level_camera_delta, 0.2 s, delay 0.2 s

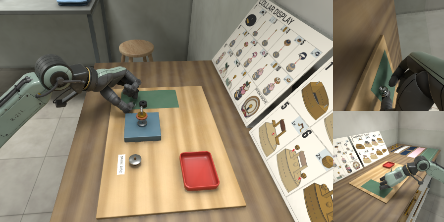R -84 454 572, 73 68 -9, 16 -3 99, 15, tips 22 32 128, 23 80 130, 8 52 90, -13 48 80. Camera 480, 2 65 76, 100 -3 0

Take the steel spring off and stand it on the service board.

R500513500500499500501t500500500i500500500m501500500r500500499
